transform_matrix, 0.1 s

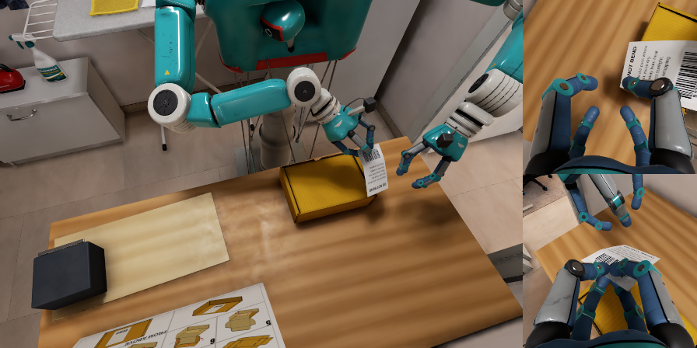R 472 90 175, 47 66 -58, 33 -74 -58, 2, tips 0 -10 121, 9 0 119, 0 6 123, -6 0 122. L 553 173 161, 30 -53 -79, -35 -83 43, 44, tips 0 29 123, 28 0 123, 0 -29 123, -28 0 123. Base. Camera 787 -212 708, -48 8 -87, 18 98 -1
right matrix: 0.818 0.333 0.469 0.472 -0.077 -0.745 0.663 0.090 0.570 -0.579 -0.583 0.175; gripper: 0.002; thumb: 0.000 -0.010 0.121; index: 0.009 0.000 0.119; middle: 0.000 0.006 0.123; ring: -0.006 0.000 0.122
left matrix: 0.885 -0.352 0.303 0.553 -0.148 -0.832 -0.534 0.173 0.441 0.428 -0.789 0.161; gripper: 0.044; thumb: 0.000 0.029 0.123; index: 0.028 0.000 0.123; middle: 0.000 -0.029 0.123; ring: -0.028 0.000 0.123
base: 0.000 0.000 0.000

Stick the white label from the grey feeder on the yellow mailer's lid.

right matrix: 0.819 0.332 0.469 0.474 -0.077 -0.745 0.663 0.089 0.569 -0.579 -0.584 0.175; gripper: 0.000; thumb: -0.001 -0.009 0.120; index: 0.007 -0.001 0.119; middle: 0.000 -0.005 0.116; ring: 0.003 0.000 0.117
left matrix: 0.886 -0.352 0.303 0.554 -0.148 -0.833 -0.534 0.172 0.440 0.428 -0.790 0.160
base: -0.020 0.005 -0.081
